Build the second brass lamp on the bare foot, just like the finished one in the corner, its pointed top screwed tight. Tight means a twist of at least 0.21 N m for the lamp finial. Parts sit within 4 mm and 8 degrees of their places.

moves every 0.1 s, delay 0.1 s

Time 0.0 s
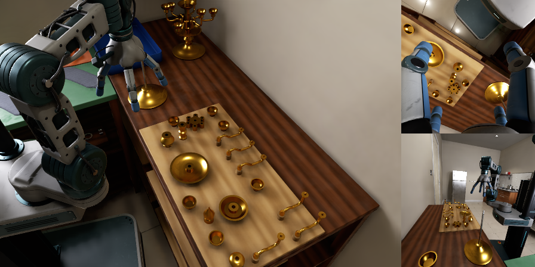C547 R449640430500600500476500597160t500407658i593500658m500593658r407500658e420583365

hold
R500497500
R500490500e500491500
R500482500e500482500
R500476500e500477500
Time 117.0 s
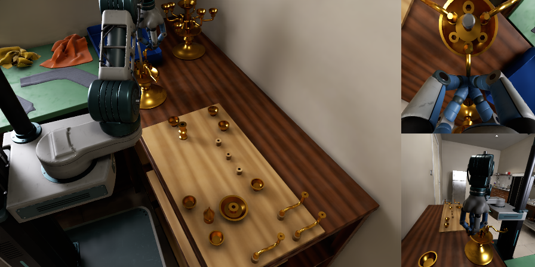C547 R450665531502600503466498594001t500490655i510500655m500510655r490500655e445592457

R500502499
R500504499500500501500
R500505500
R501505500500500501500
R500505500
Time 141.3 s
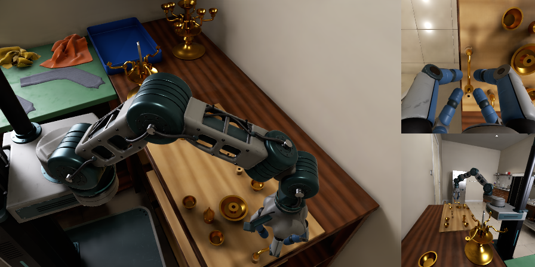C547 R545692336500600500533500595035t500473657i527500658m500527657r473500658e483592349

R500529500e508515496
R500522500
R499513500
R500505500
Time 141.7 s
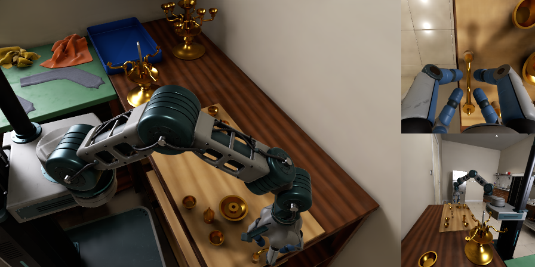C547 R545701336500600500533500595035t500473657i527500658m500527657r473500658e486597348

hold
R500500500
hold
hold
Rt500504500i495500500m500495500r506500500
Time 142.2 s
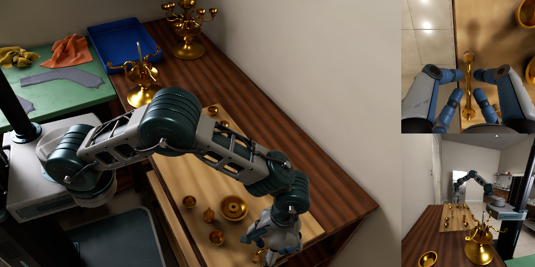C547 R545702337500600500533500594035t500473657i527500658m500527657r473500658e486597348

hold
Rt500504500i495500500m500495500r506500500
Rt500505500i495500500m500495500r506500500
Ri495500500m500495500r506500500
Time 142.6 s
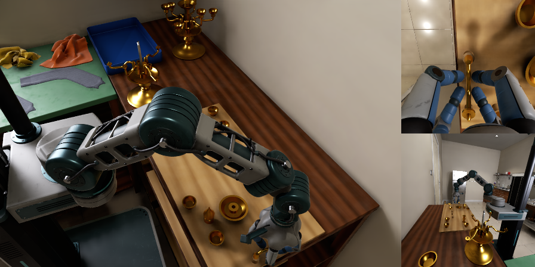C547 R545702337500600500533500594024t500478657i521500658m500521658r480500658e486597348

Rt500505500i495500500m500495500r506500500
Rt500505500i495500500m500495500r506500500
Rt500505500i499500500m500499500r501500499
Rt500501500i497500499m500498499r503500498
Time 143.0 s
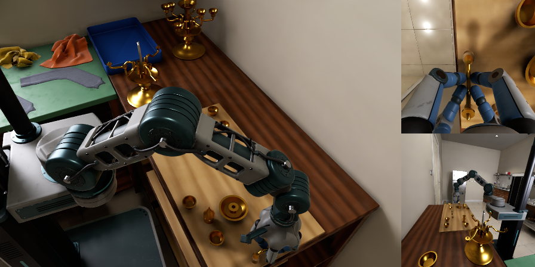C547 R545702337500600500533500594016t500484658i518500659m500518658r483500659e486597348

Rt500511494i480500489m500480489r521500488
Rt500521486i464500475m500464475r536500475
Rt500528479i456500463m500456464r544500463
Rt500525482i458500465m500459466
